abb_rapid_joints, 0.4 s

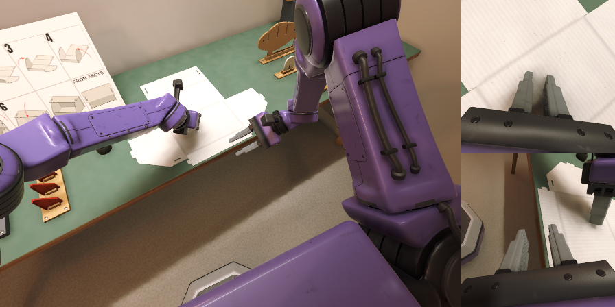R joints 129 0 -21 113 109 -87 9, 460 -205 38, 19 80 -56, 87 12 47, 34. L joints 101 -2 56 70 77 38 34, 620 -117 20, 47 -35 -81, -60 -80 0, 20. Torso joints 616. Camera 114 -29 580, 51 -23 -83, -41 -91 0
T_ROB_R: MoveAbsJ [129.0,0.1,-21.0,112.9,109.3,-86.5,9.4], vmax, fine, tool0;
T_ROB_R: g_MoveTo 33.8;
T_ROB_L: MoveAbsJ [100.7,-1.7,56.2,69.6,77.0,38.1,34.5], vmax, fine, tool0;
T_ROB_L: g_MoveTo 19.8;
Set_torso [616.2];

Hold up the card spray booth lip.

T_ROB_R: MoveAbsJ [125.4,-0.2,-20.2,111.1,111.3,-86.0,7.7], vmax, fine, tool0;
T_ROB_L: MoveAbsJ [103.1,-1.2,54.5,77.0,70.6,37.6,45.0], vmax, fine, tool0;
